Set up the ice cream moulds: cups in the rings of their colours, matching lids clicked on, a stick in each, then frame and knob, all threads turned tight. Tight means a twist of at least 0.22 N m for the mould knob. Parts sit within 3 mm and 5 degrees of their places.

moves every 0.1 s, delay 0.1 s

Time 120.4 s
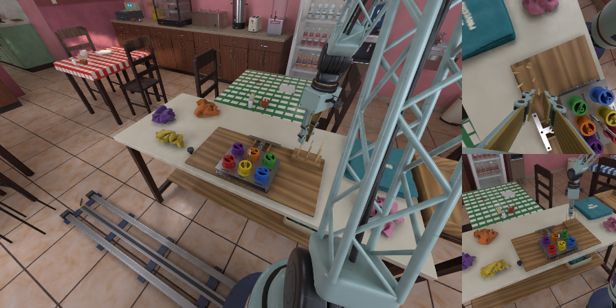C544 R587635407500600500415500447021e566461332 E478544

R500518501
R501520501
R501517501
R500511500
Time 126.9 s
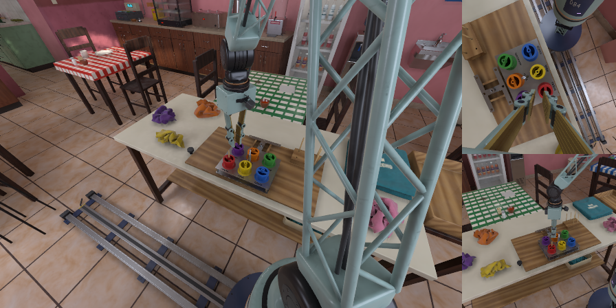C544 R511627396500600501415500447022e530455319 E478544

R553502514
R554503514
R553504515
R553503515
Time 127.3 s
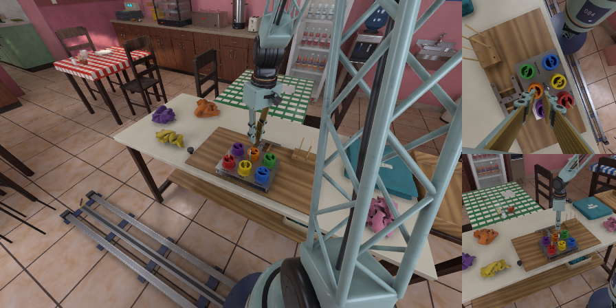C544 R534628403498600500415498447022e541456324 E478544

R554503515
R554503514
R553503514
R553503514
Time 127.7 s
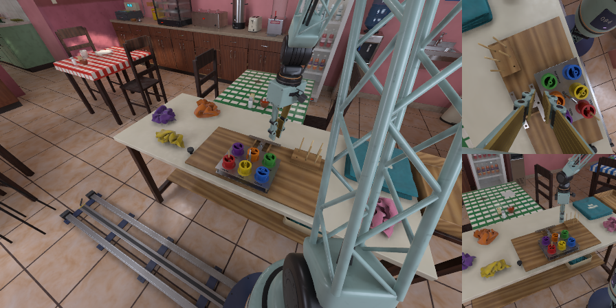C545 R555629408498600500415498447022e549458327 E478544

R554503515
R554503515
R552503514
R547506512
